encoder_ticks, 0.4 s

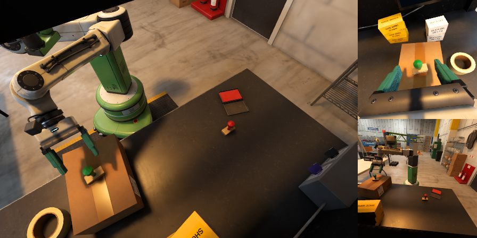R joints -105 93 82 124 -54 -75 111, 697 364 218, 52 52 -67, 71 -71 0, 85. Torso joints 443. Camera 810 688 713, -52 -11 -85, -18 98 -2
857,3109,2975,3457,1439,1191,3315,85,443

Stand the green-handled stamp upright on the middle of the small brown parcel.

865,2998,2901,3464,1472,1099,3399,85,444
